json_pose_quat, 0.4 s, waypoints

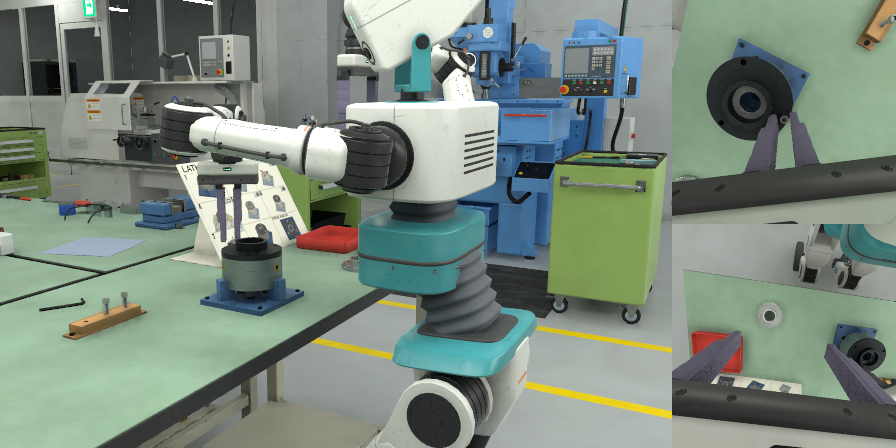R 325 -260 1172, 0 0 -100, 0 100 0, 128. L 481 50 940, 0 0 -100, 83 56 0, 19. Base. Camera -457 1191 1256, 49 -85 -20, -86 -50 0
{"right": {"position": [0.325, -0.260, 1.172], "rotation": [0.000, 0.000, 1.000, 0.000], "gripper": 0.128}, "left": {"position": [0.481, 0.050, 0.940], "rotation": [0.000, 0.468, 0.884, 0.001], "gripper": 0.019}, "base": [0.000, 0.000, 0.000]}

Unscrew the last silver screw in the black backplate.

{"left": {"position": [0.481, 0.050, 0.932], "rotation": [0.000, 0.479, 0.878, 0.001], "gripper": 0.000}}
